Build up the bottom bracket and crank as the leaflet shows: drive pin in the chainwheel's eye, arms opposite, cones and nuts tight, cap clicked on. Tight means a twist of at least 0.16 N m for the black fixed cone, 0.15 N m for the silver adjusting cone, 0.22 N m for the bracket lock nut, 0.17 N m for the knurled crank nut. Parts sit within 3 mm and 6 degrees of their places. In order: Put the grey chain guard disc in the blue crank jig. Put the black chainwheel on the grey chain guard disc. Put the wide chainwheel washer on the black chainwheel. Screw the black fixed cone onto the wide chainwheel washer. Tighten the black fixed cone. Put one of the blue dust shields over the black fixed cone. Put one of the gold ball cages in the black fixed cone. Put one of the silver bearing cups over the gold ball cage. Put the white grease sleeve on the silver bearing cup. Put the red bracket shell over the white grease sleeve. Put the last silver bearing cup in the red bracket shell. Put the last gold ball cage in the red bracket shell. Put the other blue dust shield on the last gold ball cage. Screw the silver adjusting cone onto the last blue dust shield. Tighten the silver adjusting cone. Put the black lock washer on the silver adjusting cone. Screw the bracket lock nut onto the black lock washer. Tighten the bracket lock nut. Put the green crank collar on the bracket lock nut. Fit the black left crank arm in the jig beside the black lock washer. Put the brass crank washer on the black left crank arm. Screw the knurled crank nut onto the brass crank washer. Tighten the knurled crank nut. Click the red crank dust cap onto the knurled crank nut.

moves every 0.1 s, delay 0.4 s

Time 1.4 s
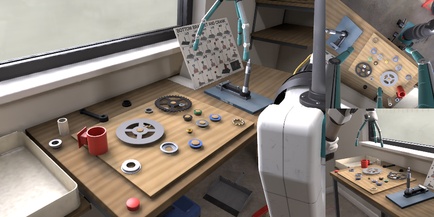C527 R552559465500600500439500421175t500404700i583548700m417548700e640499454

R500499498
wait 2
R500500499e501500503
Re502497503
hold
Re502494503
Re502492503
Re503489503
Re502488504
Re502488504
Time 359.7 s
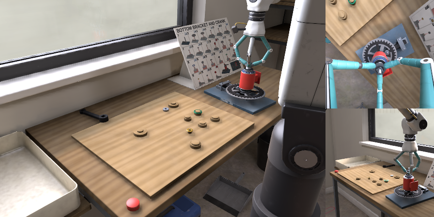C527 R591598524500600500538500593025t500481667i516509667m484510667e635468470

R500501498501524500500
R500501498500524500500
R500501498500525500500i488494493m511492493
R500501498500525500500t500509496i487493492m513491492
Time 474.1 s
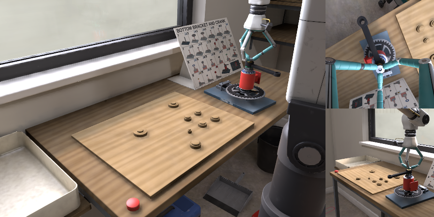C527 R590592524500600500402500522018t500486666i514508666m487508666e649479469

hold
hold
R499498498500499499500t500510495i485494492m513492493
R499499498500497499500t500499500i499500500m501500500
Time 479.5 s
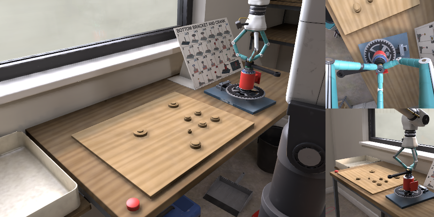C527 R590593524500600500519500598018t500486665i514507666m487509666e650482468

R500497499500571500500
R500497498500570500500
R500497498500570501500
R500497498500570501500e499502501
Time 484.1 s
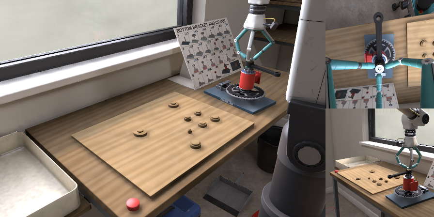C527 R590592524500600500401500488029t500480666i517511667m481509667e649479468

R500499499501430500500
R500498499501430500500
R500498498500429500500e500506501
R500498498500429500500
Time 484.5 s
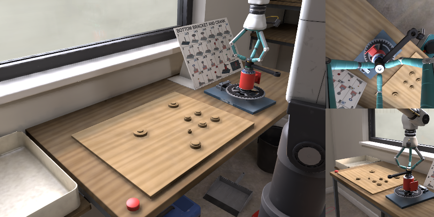C527 R590592524500600499448499414031t500479667i519511667m481511667e649480469

R500499498500429500500
R500499498500430500500
R500499498500430500500
R500498499500430500500
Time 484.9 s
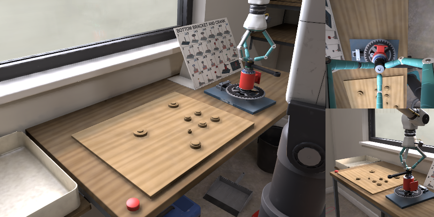C527 R590592524500600500526500403031t500479667i519511667m481511667e649480468

R500498499501429500500e501505500
R500498499501429501500
R500499498500429501500
R500499498500430500500
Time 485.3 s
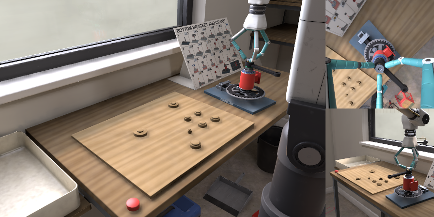C527 R590592524500600500587500451031t500479667i519511667m481511667e649481468

R500499498500430500500
R499498499500429500500
R500498498500429500500e498505502
R500498498500429500500
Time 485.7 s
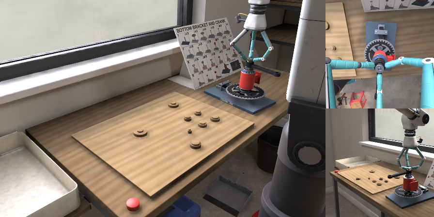C527 R590592524500600500596500529031t500479667i519511667m481511667e650482468

R500499498501430500500
R500498499501430500500
R500499499500433500500
R500498499500452500500
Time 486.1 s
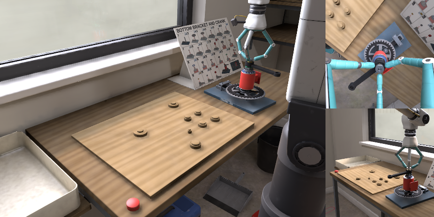C527 R590592524500600500545500589031t500479667i519511667m481511667e650482468

R500499498500473500500
hold
hold
hold
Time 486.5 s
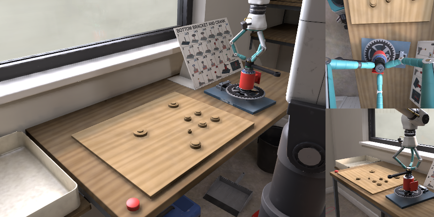C527 R590592524500600500469500595031t500479667i519511667m481511667e650482468

hold
hold
hold
R499500499
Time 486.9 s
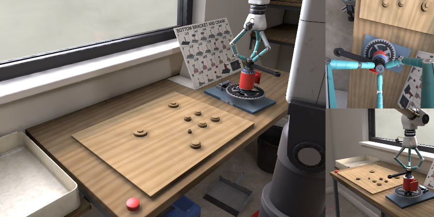C527 R590592524500600500455500589031t500479667i519511667m481511667e650482468

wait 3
R500499498
hold
hold
R500499499500501500500t500503500i497498500m504498500
Rt500504500i496497500e498505502
R500499498500502500500t500504500m504498500
R500498498500504500500t500504500i496498500m504498500
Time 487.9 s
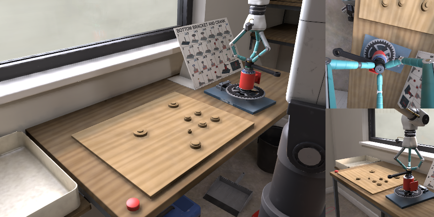C527 R590593524500600500455500590031t500479667i519511667m481511667e650482468

R500498498500511500500t500499500i496498500m504498500
R500498499500520500500t500500501i499500500m501500500
R500499499500537500500t500509495i491495494m509494494
R500499498500553500500t500517489i482490487m518489487
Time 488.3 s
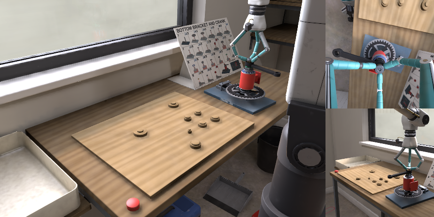C527 R590593524500600500457500590022t500482667i515508667m485508667e650482468

R500498498500564500500t500521485i475487482m525485481e498502502
R500498498500568500500t500520487m524485482
R500497499500570500500t500519488
R500497498500570500500m525485483
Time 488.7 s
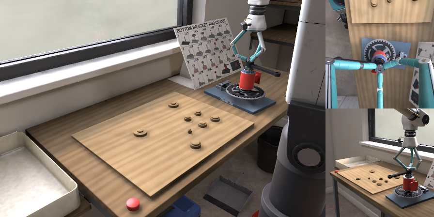C527 R590593524500600500475500597019t500484667i514507667m487508668e650482468

R500497498500571501500e499501501
R500497498500571501500
R500497498500571501500
R500497498500570500500
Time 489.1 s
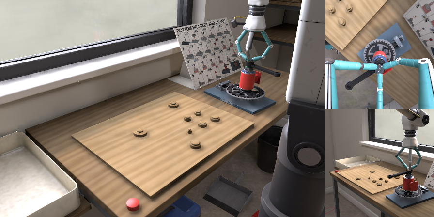C527 R590593524500600500547500588018t500486665i513507666m486508667e649482468

R500497498500570500500e499501501
R500497498500570500500t500518489m526486482
R500497498500571501500
R499497498501571500500
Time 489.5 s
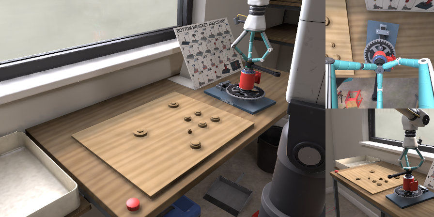C527 R590593524500600500599500517018t500486665i513507666m486508667e649482468

R499497498501571500500e499501501
R499497498501570500500
R499497498501570501500
R499497498500570500500
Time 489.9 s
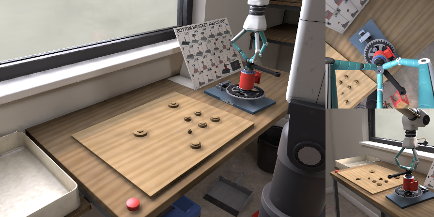C527 R590593524500600499581499441018t500486665i513507666m486508667e649481469

R499497498500570500500
R499497498500571500500e498502502
R499497499501571500500
R499497499500571500500
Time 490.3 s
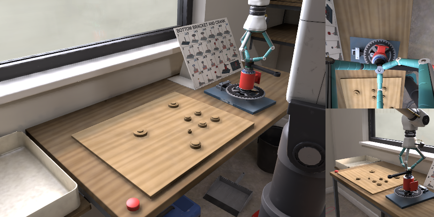C527 R591593524500600500514500401018t500486665i513507666m487508667e649481468

R499497499500570499500
R499497499500570499500
R499497499500570499500t500518490i475488483m526487482e499502501
R499496499500571500500
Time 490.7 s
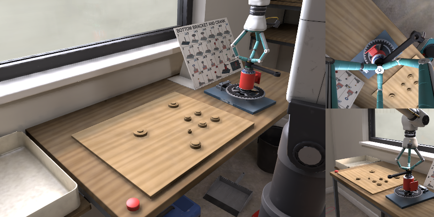C527 R590593524500600500438500421018t500486665i513507666m487508667e649480468

R499496499500571500500
R499497499500567500500
R499497499500548499500
R500496499500527499500
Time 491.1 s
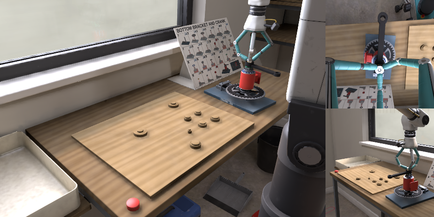C527 R590593524500600500401500490018t500486665i513507666m487508667e649479469

hold
hold
Rt500517490i474488482m527487481
hold
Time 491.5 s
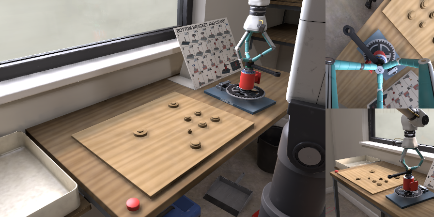C527 R590593524500600500416500555018t500486665i513507666m486509667e649479469

R500497499500499500500t500509495i486493492m515493492
R500497499500498500500t500501500i499500500m501500500
R500498499500493500500t500499500i501500500m499500500
R500498499500486500500t500499499i501501500m499501500
R500499499500472500500t500498499i502501500m498501500
R500499499500454500500t500498499i502501500m498501500e499508502
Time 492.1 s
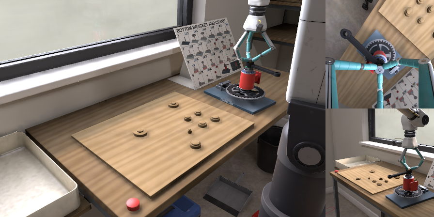C527 R590593524500600500419500559018t500486666i513508666m487509667e648479469

R500499499500440499500t500497500i503502500m497502500
R500499498500433499500
R500499498500431499500t500498501i502501500m498501500
R500499498500430500500t500499501i501501500m499500500
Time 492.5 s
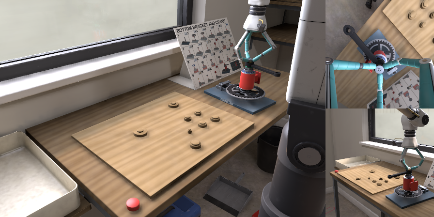C527 R590593524500600500412499547022t500482666i515508667m485510668e648479469

R500498498500429500500t500499501
R500498499500429500500e501505500
R500498499500429500500i501500500
R500499498500430500500
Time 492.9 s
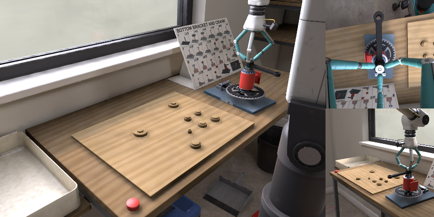C527 R590593524500600500402500478029t500480666i518510667m482511668e649480469

R500499498500430500500
R500499498501430500500
R499498498501429500500e499503501
R500498498501429500500
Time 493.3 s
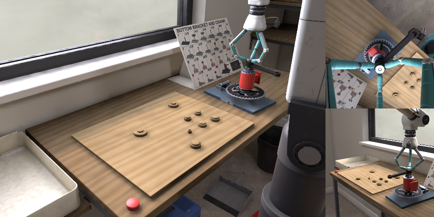C527 R590593524500600500448500414030t500479667i518511667m481511668e649481469

R500498499500429500500
R500498499500430500500
R500498499500430500500e501505500
R500499498500430500500
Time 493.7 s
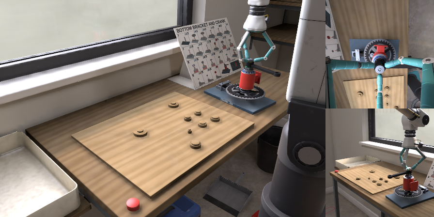C527 R590593524500600500525500403031t500479667i519511667m481511668e649481469

R500499498500429500500
R500499498500429500500
R500499498500429500500
R500498499500430500500e499503501
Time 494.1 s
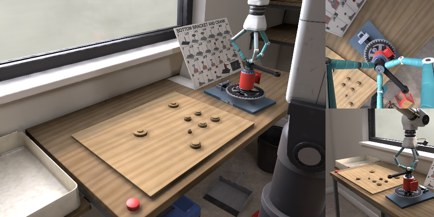C527 R590593524500600500587500451031t500479667i519511667m481511668e649481469

R500498499500430500500
R500498499500430500500
R500499498500429500500
R500499498500429500500e501506500
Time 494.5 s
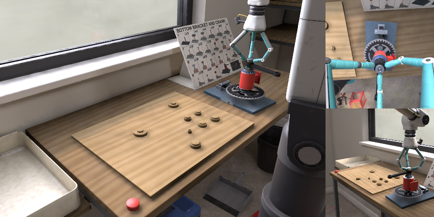C527 R590593524500600500596500529031t500479667i519511667m481511668e649482468

R500498498500429500500
R500498498500430500500
R500498498500442500500
R500499498500463500500
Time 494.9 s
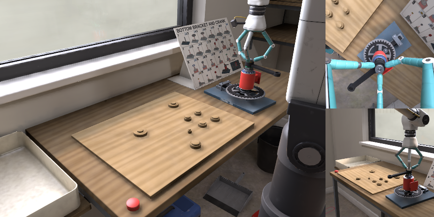C527 R590593524500600500554500584031t500479667i519511667m481511668e649482468

hold
hold
hold
hold
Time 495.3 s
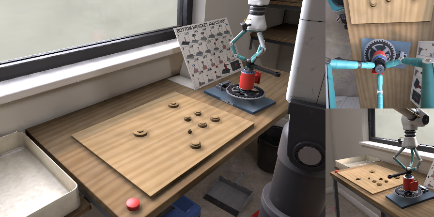C527 R590593524500600500470500595031t500479667i519511667m481511668e650483468

Rt500502500i498499500m502498500
R500498499500501500500t500504500i496498500m504497500
R500498499500502500500t500504500i496498500m504497500
R500499499500504500500t500504500i496498500m505498500
R499499498500511500500t500504500i496498500m505498500
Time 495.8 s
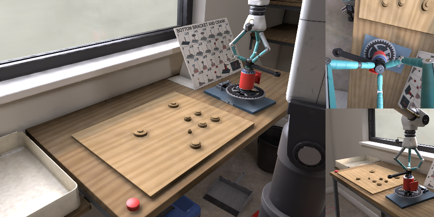C527 R590593524500600500456500590031t500479667i519511667m481511668e650483468

R499499498500520500500t500499500i496498500m500500499
R499499498500537500500t500507496i491495495m509494494
R499499499500553500500t500516490i482490488m518489487
R500498499500564500500t500517489i481490487m520487486e499502501
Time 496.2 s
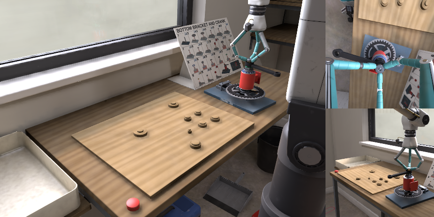C527 R590593524500600500458500591021t500483667i515508667m486508668e650483468

R500498498500568500500t500514491i483492489m518488488
R500498498500570500500t500516490i480491487m520486486
R500498498500570500500t500517489i478490485m522484484
R500498498500571500500t500519488i475488483m525483483
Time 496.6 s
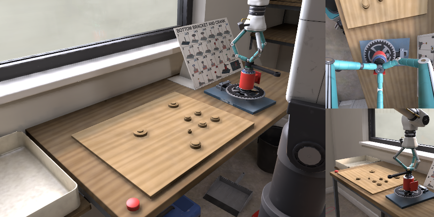C527 R590593524500600500501500600018t500485666i514506667m487509667e650482468

R500497498500570500500i475489483m525483482e499501501
R500497498500571500500
R500497498500570501500
R500497498500571501500
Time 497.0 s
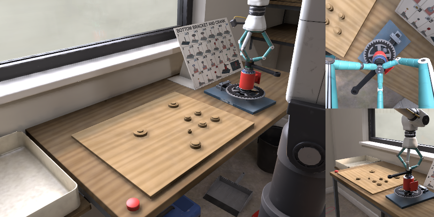C527 R590593524500600500571500570018t500486665i513506667m487509667e649482468

R500497498500570501500
R500497498500571500500e499502501
R499497498500570500500
R499497498500571500500i474490482m524482482
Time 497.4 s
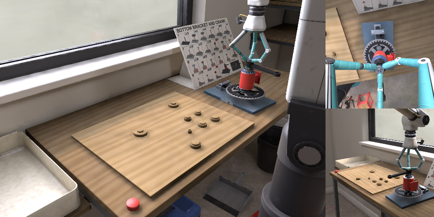C527 R590593524500600500600500497018t500486665i514506667m487509667e649482469

R499497498501570500500
R499497498501571500500
R499497498501570500500e499501501
R499497498500571500500
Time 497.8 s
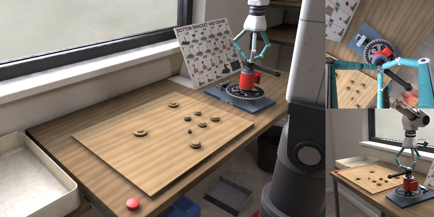C527 R590593524500600499567499426018t500486665i514507667m487509667e649481469

R499497498500570500500
R498497499500571500500
R498497499501570500500
R499497499501571500500t500518489i473491482m524481482e498503502
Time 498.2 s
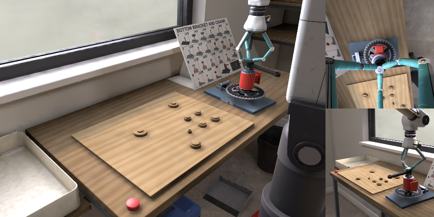C527 R591593524500600500494500400018t500486665i513507667m487509667e649480469

R499497499500570499500
R499497499500571500500
R499497500500571500500
R499497500500571499500
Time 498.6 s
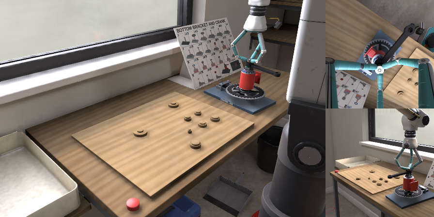C527 R590593524500600500424499435018t500486665i513507667m487509667e649480469

R499497500500567499500
R500497500500548499500e498503502
hold
R500497500500510500500
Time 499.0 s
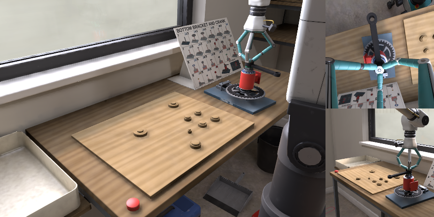C527 R590593524499600500401499510018t500486665i513507667m486509667e649479469

Ri473492482
hold
hold
R501497500500498500500t500509495i485496491m513490492
